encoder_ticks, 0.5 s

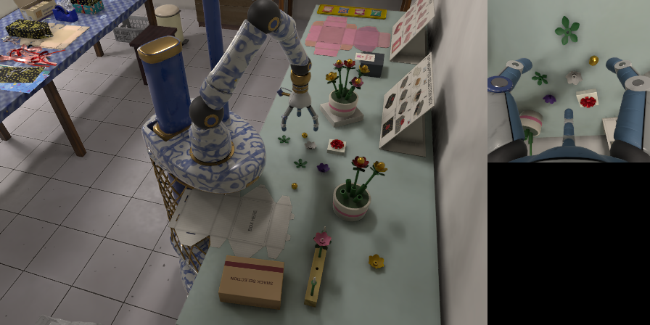R joints -69 32 18 117 -25 37 33, 125 392 118, 9 -5 -99, 30 95 -2, 125, tips 0 -69 147, 61 35 147, -62 36 147. Torso joints 594. Base. Camera 887 -538 1085, -55 45 -70, 67 74 -5
1261,2415,2251,3380,1760,2471,2422,125,0,-69,147,61,35,147,-62,36,147,594,0,0,2048

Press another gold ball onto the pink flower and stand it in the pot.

1104,2537,2206,3252,1623,2586,2432,91,0,-57,147,42,24,147,-45,26,147,594,0,0,2048
